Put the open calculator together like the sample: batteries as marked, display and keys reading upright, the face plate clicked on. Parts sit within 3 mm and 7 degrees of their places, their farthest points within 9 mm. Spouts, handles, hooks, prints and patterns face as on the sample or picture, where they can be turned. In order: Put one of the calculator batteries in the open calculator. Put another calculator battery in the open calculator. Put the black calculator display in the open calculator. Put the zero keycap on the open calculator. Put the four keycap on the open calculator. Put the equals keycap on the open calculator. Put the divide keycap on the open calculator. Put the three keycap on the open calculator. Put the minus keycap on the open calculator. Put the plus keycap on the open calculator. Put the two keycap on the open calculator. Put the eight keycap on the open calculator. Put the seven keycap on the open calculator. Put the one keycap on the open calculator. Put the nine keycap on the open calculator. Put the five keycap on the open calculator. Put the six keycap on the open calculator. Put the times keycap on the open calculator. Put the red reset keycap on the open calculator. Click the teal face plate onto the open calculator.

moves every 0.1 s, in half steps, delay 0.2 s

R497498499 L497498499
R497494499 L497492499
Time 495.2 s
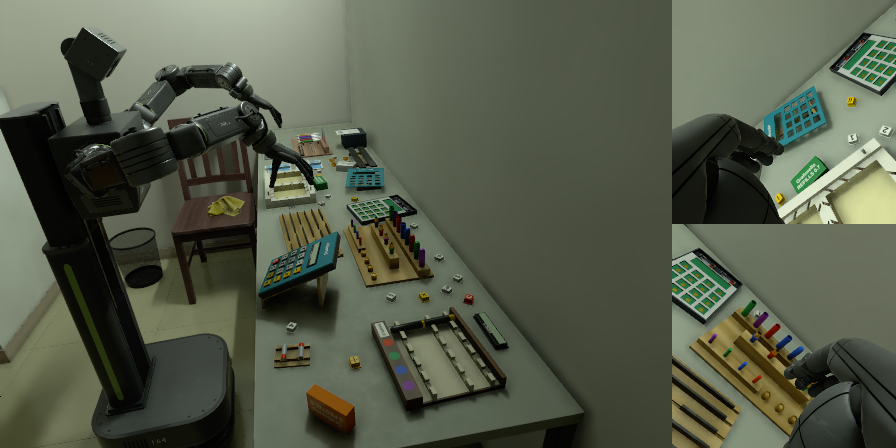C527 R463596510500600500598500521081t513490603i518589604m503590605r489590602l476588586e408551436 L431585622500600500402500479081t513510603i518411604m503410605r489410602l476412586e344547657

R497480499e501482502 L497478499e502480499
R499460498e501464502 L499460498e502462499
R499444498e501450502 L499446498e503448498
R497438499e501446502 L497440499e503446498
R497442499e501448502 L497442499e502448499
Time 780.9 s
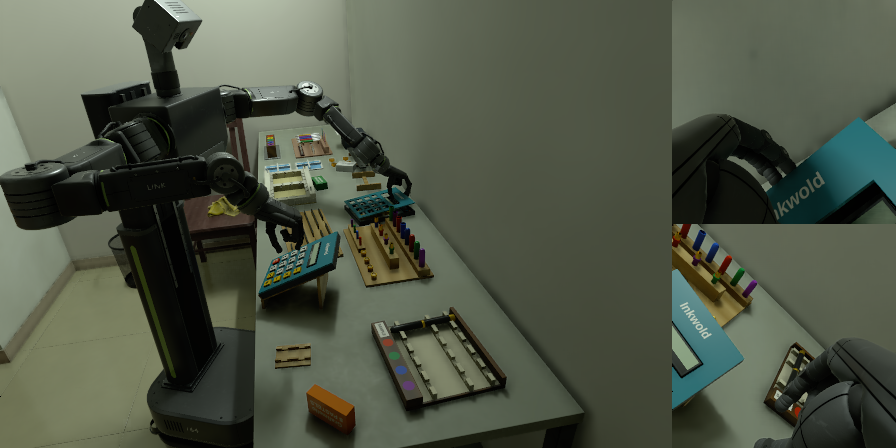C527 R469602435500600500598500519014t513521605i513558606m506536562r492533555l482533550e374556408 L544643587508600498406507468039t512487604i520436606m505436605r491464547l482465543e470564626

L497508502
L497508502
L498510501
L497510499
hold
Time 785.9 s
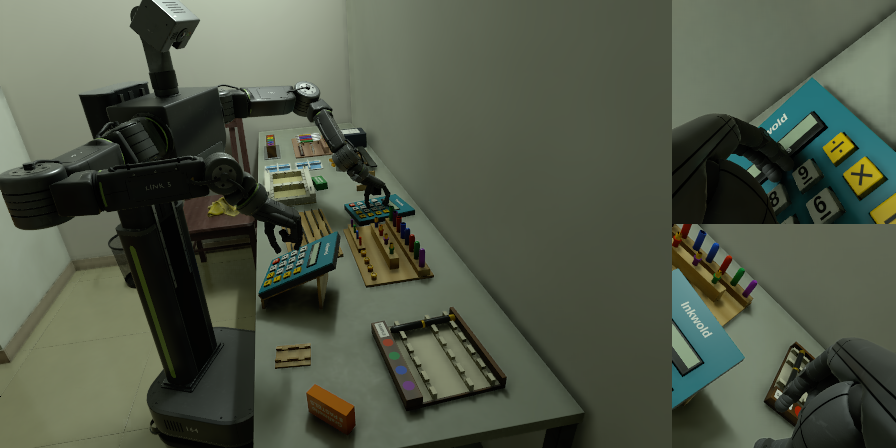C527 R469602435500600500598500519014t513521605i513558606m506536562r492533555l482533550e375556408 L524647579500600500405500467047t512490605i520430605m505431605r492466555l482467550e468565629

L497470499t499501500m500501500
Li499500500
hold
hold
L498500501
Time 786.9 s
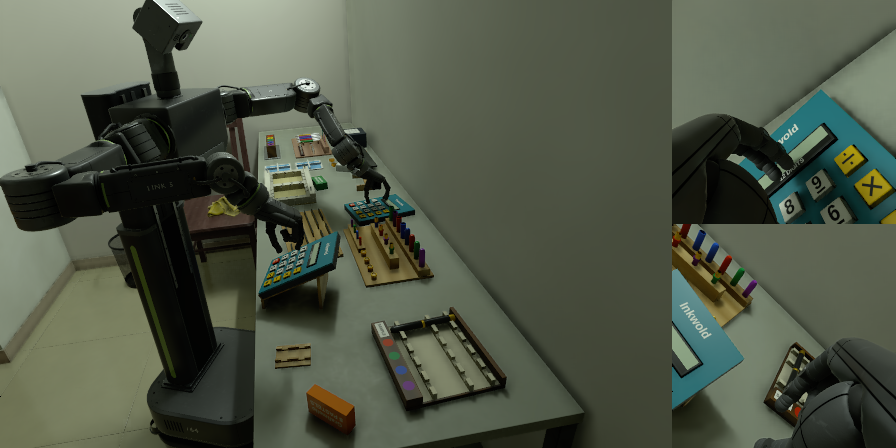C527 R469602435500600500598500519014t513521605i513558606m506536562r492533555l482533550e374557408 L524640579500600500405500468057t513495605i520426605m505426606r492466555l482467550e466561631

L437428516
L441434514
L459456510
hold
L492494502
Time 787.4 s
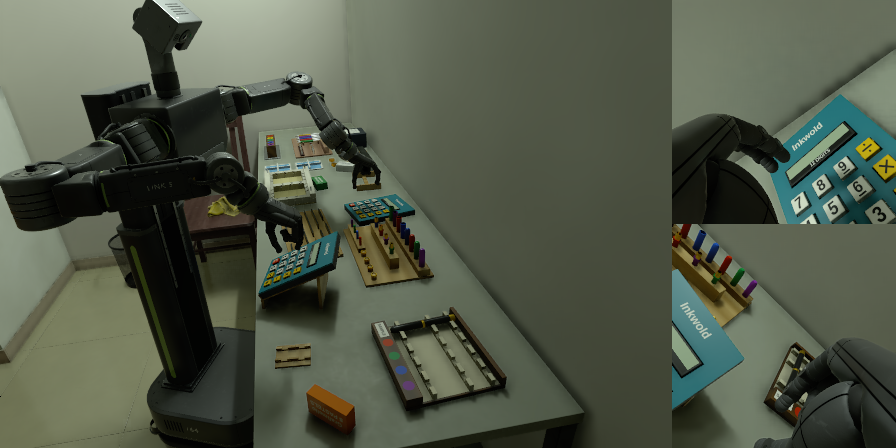C527 R469602435500600500598500519014t513521605i513558606m506536562r492533555l482533550e374557408 L513625582501600500405501468067t513501604i520421605m505421606r492466555l482467550e459557640

hold
hold
hold
hold
hold
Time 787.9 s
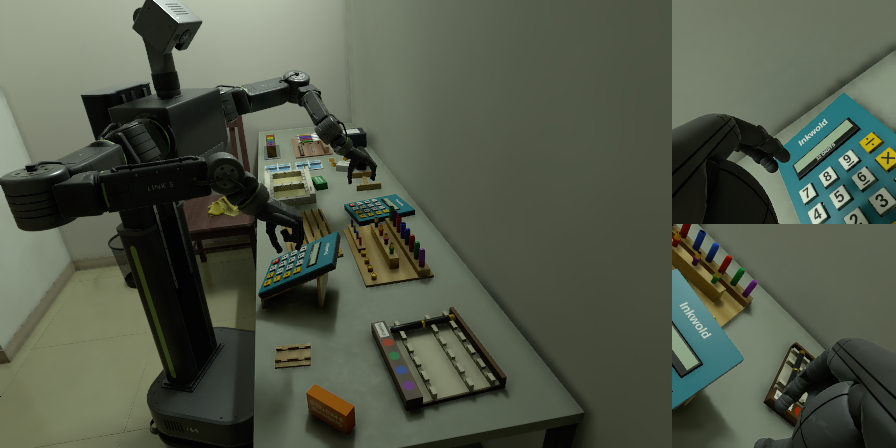C527 R469602435500600500598500519014t513521605i513558606m506536562r492533555l482533550e374557408 L512625582500600500405500467067t513501604i520421605m505421606r492466555l482467550e459556640

hold
hold
hold
hold
hold
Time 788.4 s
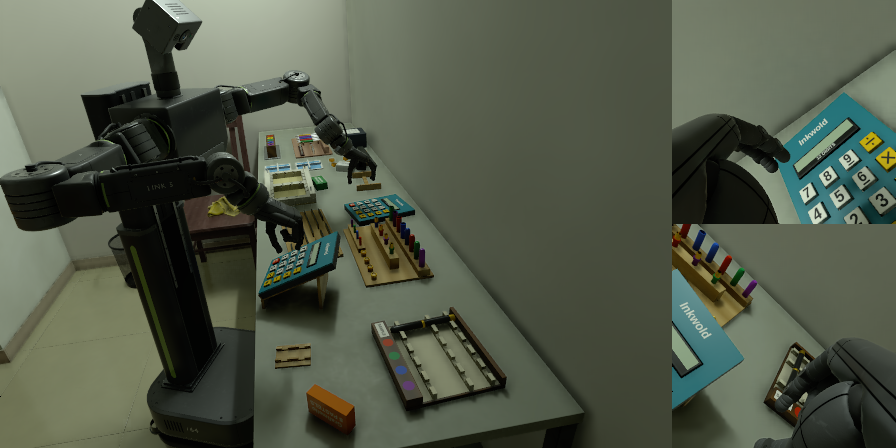C527 R469602435500600500598500519014t513521605i513558606m506536562r492533555l482533550e374557408 L512625582500600500405500467067t513501604i520421605m505421606r492466555l482467550e459556640

done
